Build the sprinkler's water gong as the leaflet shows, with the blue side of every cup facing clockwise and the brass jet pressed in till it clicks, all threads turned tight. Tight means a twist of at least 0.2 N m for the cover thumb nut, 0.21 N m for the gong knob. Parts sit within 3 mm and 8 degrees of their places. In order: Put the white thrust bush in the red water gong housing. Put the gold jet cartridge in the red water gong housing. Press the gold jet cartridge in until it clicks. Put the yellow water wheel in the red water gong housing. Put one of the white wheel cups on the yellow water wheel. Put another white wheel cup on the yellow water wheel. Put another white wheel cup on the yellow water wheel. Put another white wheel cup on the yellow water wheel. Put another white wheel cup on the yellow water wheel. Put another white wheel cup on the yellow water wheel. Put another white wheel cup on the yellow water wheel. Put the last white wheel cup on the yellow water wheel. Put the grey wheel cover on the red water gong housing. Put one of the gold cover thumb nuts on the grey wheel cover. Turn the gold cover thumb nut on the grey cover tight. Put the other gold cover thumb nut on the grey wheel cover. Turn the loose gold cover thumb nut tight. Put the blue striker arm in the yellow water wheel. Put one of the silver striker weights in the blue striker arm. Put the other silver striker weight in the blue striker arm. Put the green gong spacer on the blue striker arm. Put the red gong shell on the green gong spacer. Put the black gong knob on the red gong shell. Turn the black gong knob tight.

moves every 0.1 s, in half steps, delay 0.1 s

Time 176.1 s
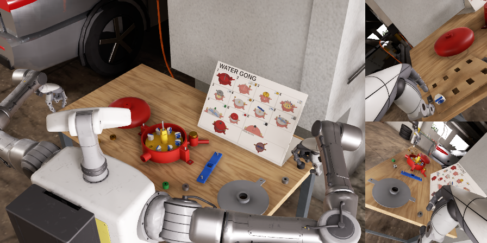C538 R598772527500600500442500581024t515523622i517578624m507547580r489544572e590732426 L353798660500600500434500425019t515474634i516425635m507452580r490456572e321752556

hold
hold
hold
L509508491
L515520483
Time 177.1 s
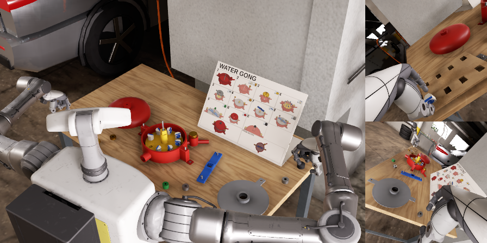C538 R598772527500600500442500581024t515523622i517578624m507547580r489544572e590732426 L356807657500600500434500425019t515474634i516425635m507452580r490456572e321756554

hold
hold
hold
Lt501497500
Lt501494500i500504500
hold
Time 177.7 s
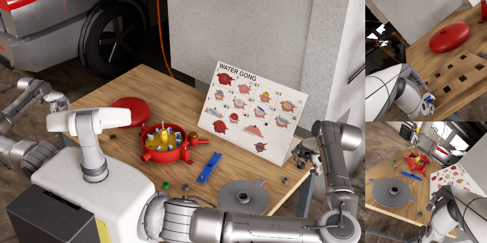C538 R598772527500600500442500581024t515523622i517578624m507547580r489544572e590732426 L356808657500600500434500425017t515472634i516425635m507452580r490456572e321757554

Lt501495500i500504500
Lt501495500i500504500
Lt501496500i500504500
Lt501496500i500504500
Lt501496500i500504500
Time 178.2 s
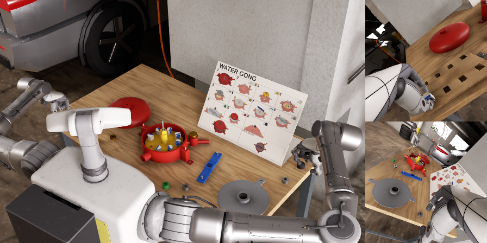C538 R598772527500600500442500581024t515523622i517578624m507547580r489544572e590732426 L356808657500600500434500425006t516464634i517432635m507452580r490456572e321757554

Lt501496500i500504500
Lt500498499i500502499
Lt500495498i501505498m500501498r500500497
Lt500495498m500500496
L500496498t501494499r500500497
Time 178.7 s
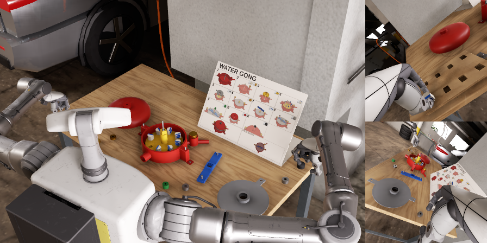C538 R598772527500600500442500581024t515523622i517578624m507547580r489544572e590732426 L356808657500600500434500425003t516462634i517434635m507453579r490456570e321757554

L500486498t500494499m500500497r500500497
L502474496m500500497r500500497
L515458487500508500500t500495498m500500497r500499498
L534448477500516500500
L561450463500526500500
